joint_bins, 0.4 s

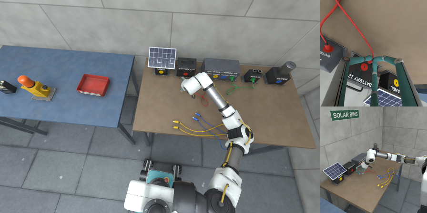R joints 74 29 -58 88 -136 81 131, 761 -64 49, 58 6 -81, -10 99 0, 3, tips 0 -10 198, 3 4 197, -4 7 198. Torso joints 264. Base. Camera 137 5 946, 41 8 -91, 18 -98 0

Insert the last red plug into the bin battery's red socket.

133 117 130 99 129 116 111 32 128 128 128 128 128 128 129 128 128 128 128 128 128
